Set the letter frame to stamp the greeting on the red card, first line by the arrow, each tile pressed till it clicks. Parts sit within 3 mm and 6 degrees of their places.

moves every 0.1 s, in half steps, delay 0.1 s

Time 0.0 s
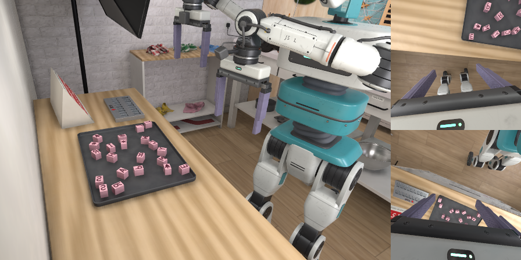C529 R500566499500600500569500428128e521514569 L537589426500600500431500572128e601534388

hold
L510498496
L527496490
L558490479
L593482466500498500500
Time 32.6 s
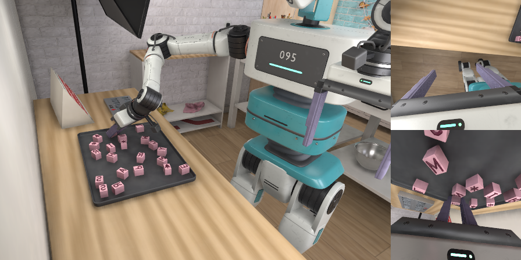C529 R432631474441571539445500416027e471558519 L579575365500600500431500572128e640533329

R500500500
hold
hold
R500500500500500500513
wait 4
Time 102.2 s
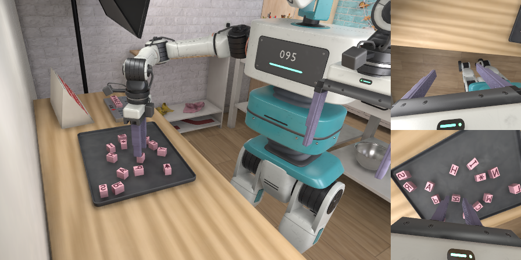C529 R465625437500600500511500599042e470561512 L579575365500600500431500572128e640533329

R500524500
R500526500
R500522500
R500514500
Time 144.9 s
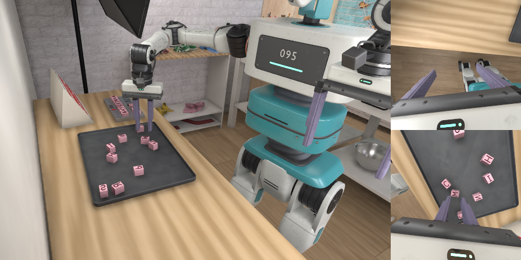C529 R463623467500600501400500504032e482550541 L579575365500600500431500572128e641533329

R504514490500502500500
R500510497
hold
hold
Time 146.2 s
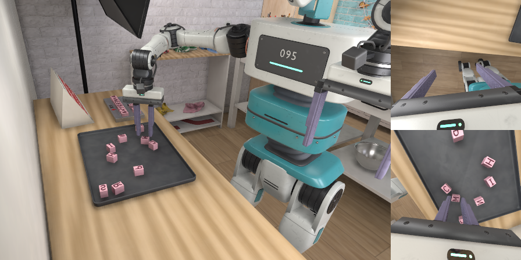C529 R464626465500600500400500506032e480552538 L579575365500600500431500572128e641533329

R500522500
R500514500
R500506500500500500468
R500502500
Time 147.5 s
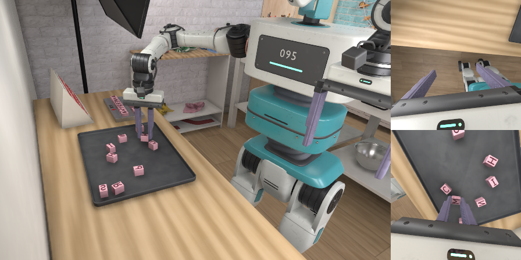C529 R464627466500600500400500506027e480552538 L579575365500600500431500572128e641533329

R490464527500530500500
R483476542500550500500
R476486561500570500500
R471494576500584500500
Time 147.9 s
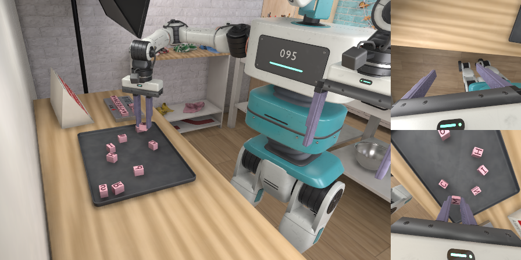C529 R463620470500600500403500523027e484548543 L579575365500600500431500572128e641533329

R469498585500594500500
R466500588500600500500
R466500588500602500500e545480540
R467500589501602501500e544478533
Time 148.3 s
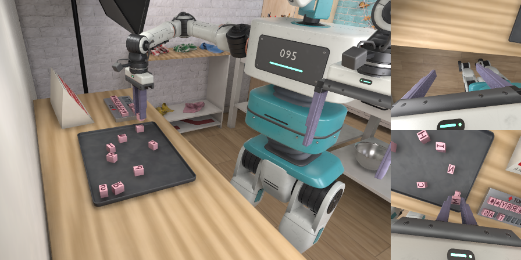C529 R456618489500600500445500584027e493541553 L579575365500600500431500572128e641533329

R467500589501602501500e538480527
R466500590501602499500e531482520
R466500588500602500500
R466502588501598501500
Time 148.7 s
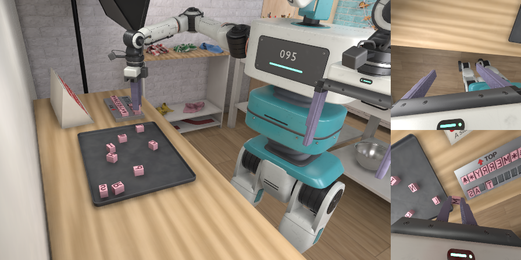C529 R449618506500600500510500599027e502537559 L579575365500600500431500572128e640533329

R470506578501588501500
R477510565501574501500
R483514548501554501500
R487518532500536500500
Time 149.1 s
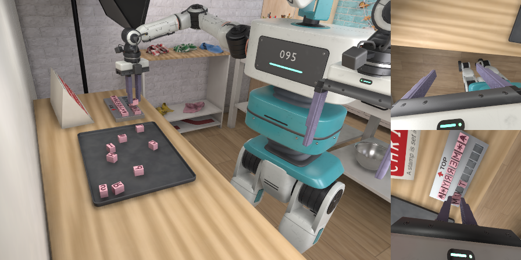C529 R442620526500600500577500564027e506534561 L579575365500600500431500572128e640533330

R493516518500520500500
R497512508500510500500
R499506501
hold
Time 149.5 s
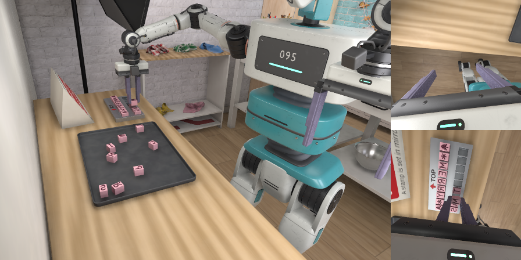C529 R441623530500600500587500549027e506534561 L579575365500600500431500572128e640533329

hold
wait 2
R500502500
hold
R500500500
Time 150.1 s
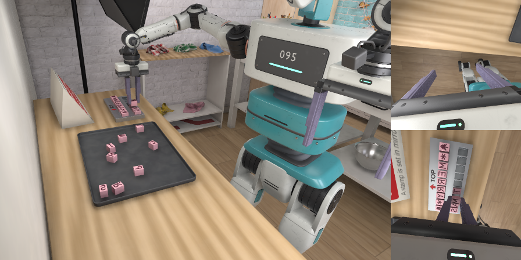C529 R440623531500600500587500549027e506534561 L579575365500600500431500572128e640533329

hold
R500504500
R500514500
R500522500
R500520500
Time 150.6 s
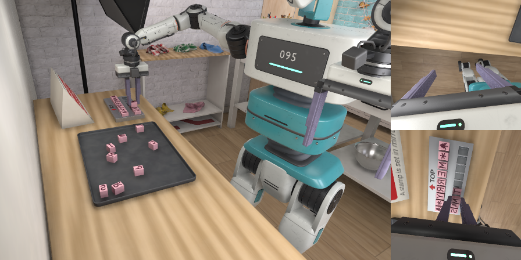C529 R440625530500600500587500549027e505534561 L579575365500600500431500572128e640533329

R500516500
R501516501
R500520500
R500528500
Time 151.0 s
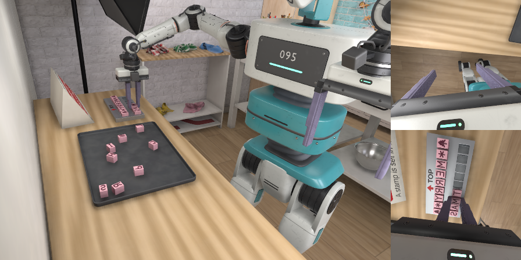C529 R440629530500600500587500549027e504535561 L579575365500600500431500572128e640533329

R500526500
R500524500
R500518500
R500504500
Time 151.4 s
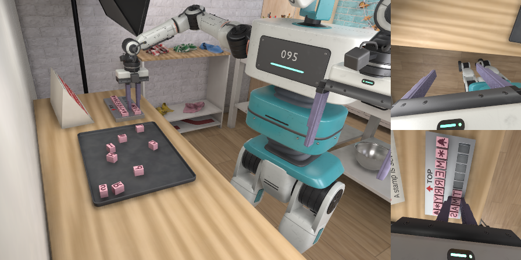C529 R440630530500600500587501549027e503535560 L580575364500600500431500572128e640533329

R500496500
hold
hold
hold
hold
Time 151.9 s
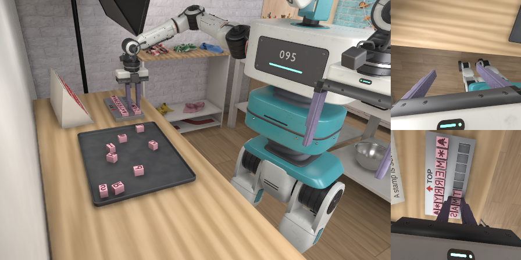C529 R440630530500600499587500549027e504535560 L579575365500600500431500572128e640533329

R500496500500500500511
hold
hold
hold
R501492499e503506503
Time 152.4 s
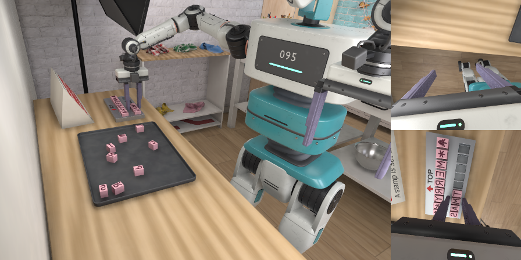C529 R440630531500600499587500549038e504535560 L579575365500600500431500572128e640533329

R500474500
R501462496500498500500
R503462483501494499500
R503470460501488499504
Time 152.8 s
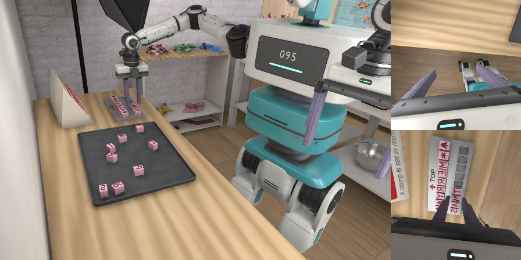C529 R441624530500600500587500550038e505535561 L579575365500600500431500572128e640533329

R503478432500480500500
R506486407500472500500
R509494381500464500500
R508498366500458500500
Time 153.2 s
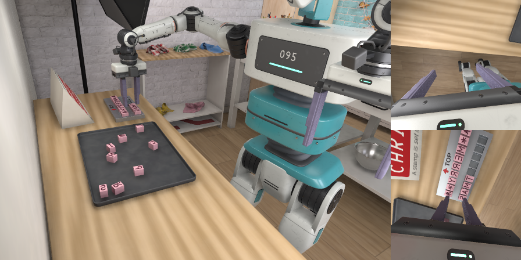C529 R441619513500600500577500564042e501537559 L579575365500600500431500572128e640533329

R509500361500456500500
R509500361499458499500
R509500361499458499500
R509502361500458500500
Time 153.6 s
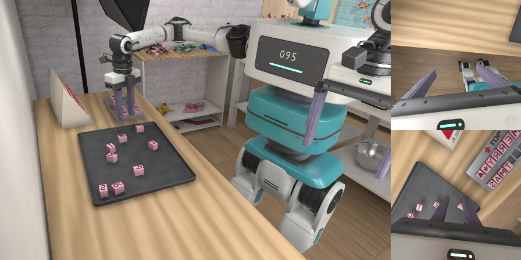C529 R443619483500600500552500585042e487547547 L579575365500600500431500572128e640533329

R509502361499458501500e441538398
R509500361499458501500
R509498361499456501500
R510502363500456500500
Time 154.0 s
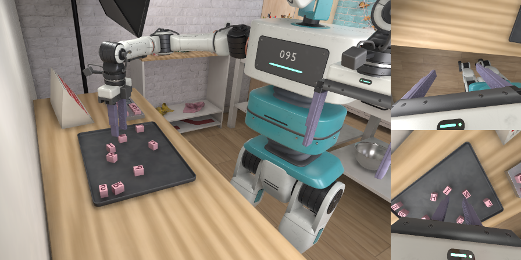C529 R445619452500600500522500598042e473556525 L579575365500600500431500572128e640533329

R509502361500458500500
R509500361499458501500
R509500361499458501500
R509504370497460500500
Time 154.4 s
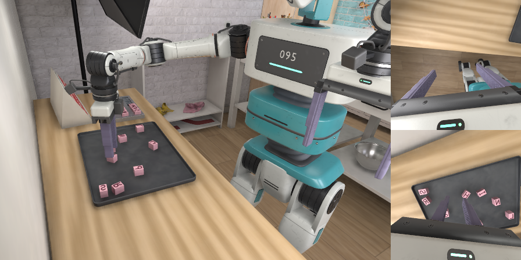C529 R446619422501600501489499599042e468560496 L579575365500600500431500572128e640533329

R508510385497464500500
R503516410497472503500
R502520436497480503500
R500522460497488503500
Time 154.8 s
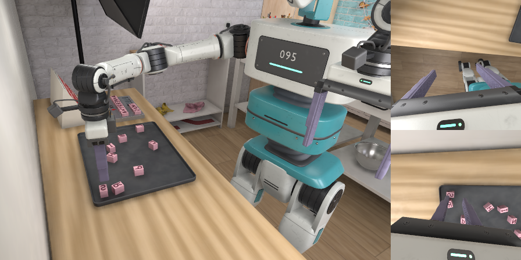C529 R448622399501600501465500594042e471559471 L579575365500600500431500572128e640533329

R500518480499494501500
R500514492
hold
hold
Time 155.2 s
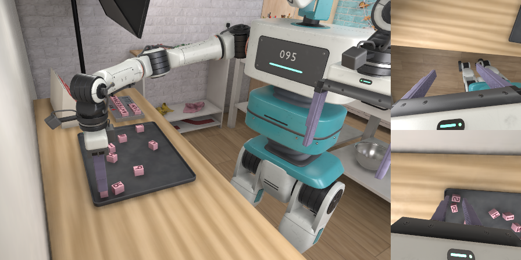C529 R448625395500600501461500592042e474560465 L579575365500600500431500572128e640533330

hold
R499514499
R499526499
R500526500
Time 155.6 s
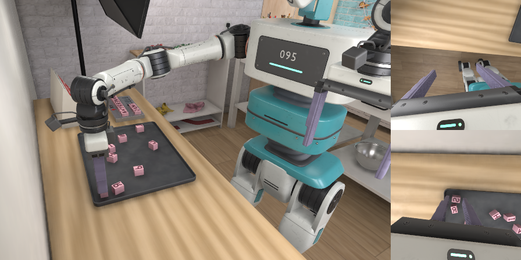C529 R448627395500600500461500592042e474560465 L579575365500600500431500572128e640533329

R500520500
R500514500
R500508500500498500460
R500502500500498500460
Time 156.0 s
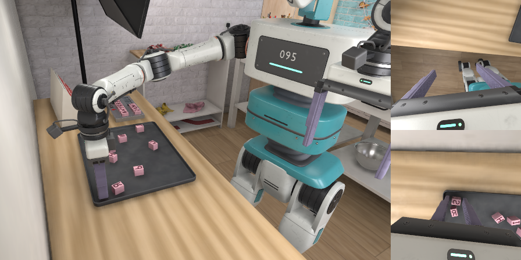C529 R448631395500600500461500592042e474562465 L579575365500600500431500572128e640533329

R500500500500500500460
R500500500
R500500500500500500464
hold
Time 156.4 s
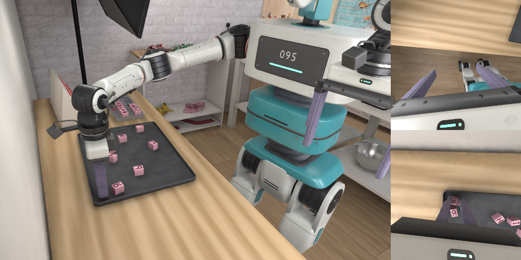C529 R448631395500600500461500592027e474562465 L579575365500600500431500572128e640533329

R500498500
R500482500
R499462501
R499452507500502500500
R500454517500506500500
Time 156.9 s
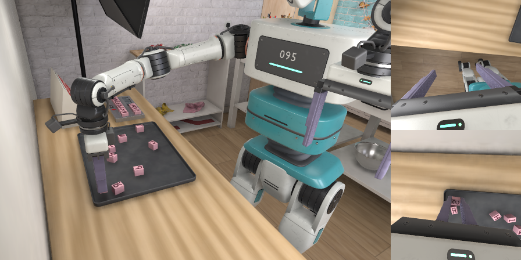C529 R447626395500600500461500592027e474561465 L579575365500600500431500572128e640533329

R497462537500512500500
R494476562500518500500
R491488588500524497500
R490494606500530497500
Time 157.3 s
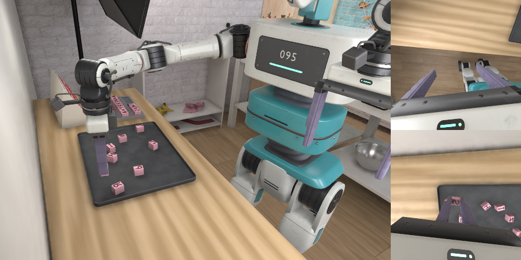C529 R447619403499600500469500595027e470558475 L579575365500600500431500572128e640533329

R487498617501534499500
R488500624501536499500
R488500627501536499500
R488500627501536499500
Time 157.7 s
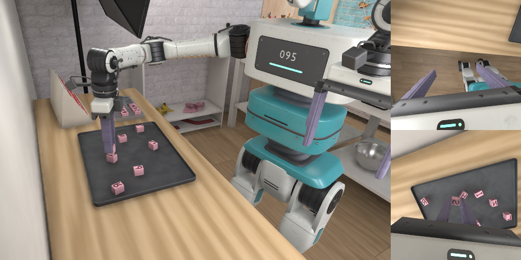C529 R444618431499600499496501600027e468559499 L579575365500600500431500572128e641533330

R487502626501536499500
R487502626500536497500
R487500626501536499500
R487500626501536499500
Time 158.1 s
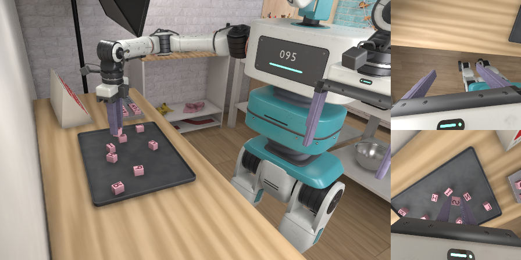C529 R442618459500600499524501597027e473556524 L579575365500600500431500572128e641533330

R487500626501536499500
R487500626501536499500
R488500624500536500500
R488500624500536500500
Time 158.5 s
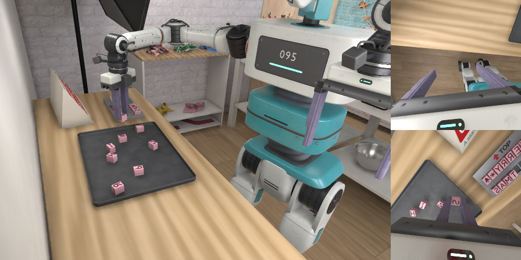C529 R439618487500600500549500587027e484549544 L579575365500600500431500572128e640533329

R485498624501536499500
R487500626501536499500e552466544
R487502626501536501500e548476537
R488502622501536501500e544478530
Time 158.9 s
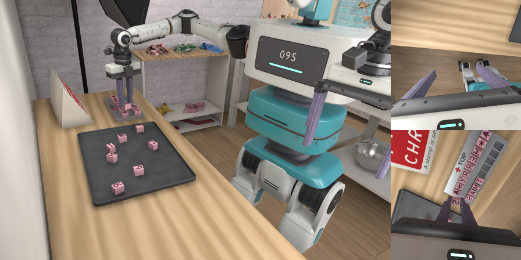C529 R437619514500600500571500570027e496540556 L579575365500600500431500572128e640533329

R490506609500530500500
R490510592500526500500
R493514566503520500500
R496516544503512500500
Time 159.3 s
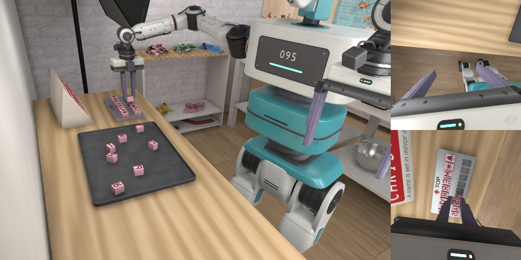C529 R435620535500600499584500554027e504536560 L579575365500600500431500572128e640533330

R498516524501506501500
R499512513
R499506504500502500500
R500502500
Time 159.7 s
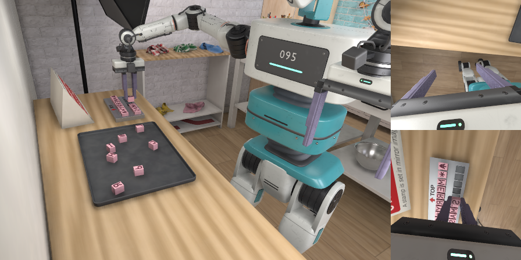C529 R434623541500600500587500549027e504535561 L579575365500600500431500572128e640533330

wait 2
R500500500
hold
R500502500
R499512501
R499520501
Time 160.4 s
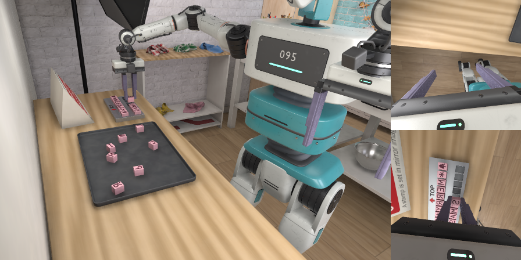C529 R434624541500600500588500548027e504535561 L579575365500600500431500572128e640533329

R499520501
R499516501
R500516500
R500518500
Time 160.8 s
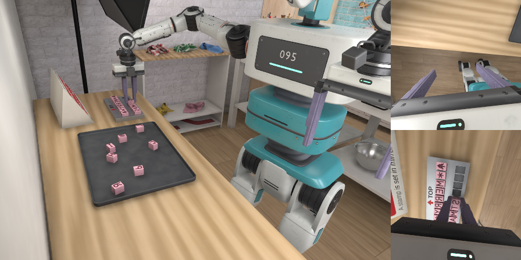C529 R434628542500600500588500548027e503536560 L579575365500600500431500572128e640533329

R500524500
R500528500
R500524500
hold
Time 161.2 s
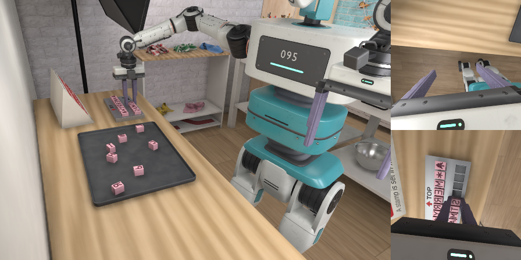C529 R434630542500600499588501548027e502536559 L580575364500600500431500572128e640533329

R500510500
R500498500
R500496500
hold
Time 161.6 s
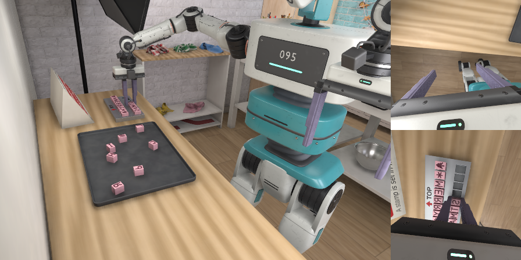C529 R434630542500600500588500548027e502536560 L579575365500600500431500572128e640533329

hold
hold
R500496500500500500511
hold
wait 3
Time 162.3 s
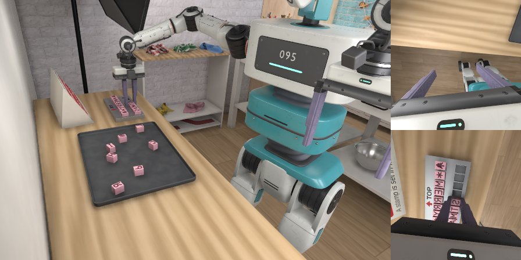C529 R434630542500600499588500548027e502536560 L579575365500600500431500572128e640533330

hold
R500498500
R500482500
R501464499500498500500
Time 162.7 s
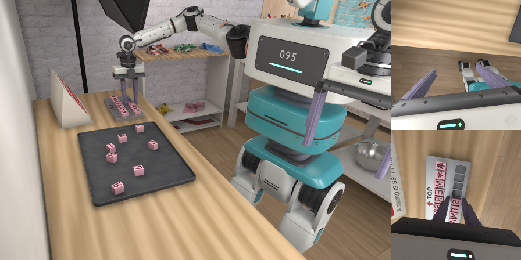C529 R434630542500600500588500548038e502536560 L579575365500600500431500572128e640533329

R501460490500494500500
R502466476500486500504
R503476449501472499500
R503484426501460499500
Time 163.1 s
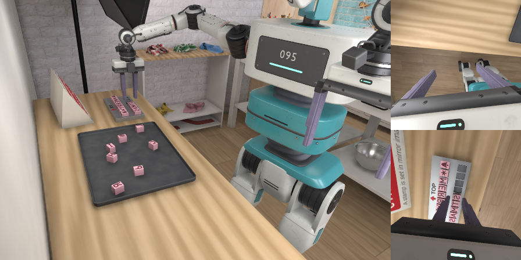C529 R434622539500600500585501553038e504535560 L579575365500600500431500572128e640533329

R503492401500446500500
R505496385500436500500
R506498378499432499500
R508500377499432499500
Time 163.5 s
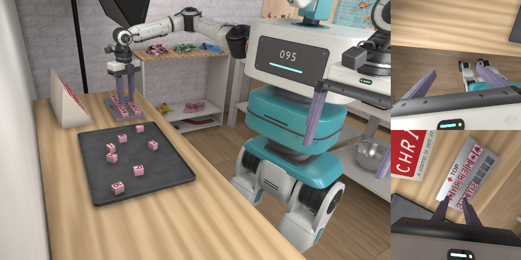C529 R435619519500600500558500581042e498538557 L579575365500600500431500572128e640533329

R506502376500432500500
R506500376500432500500
R505500377499432499500
R506500378497432500500e448534431
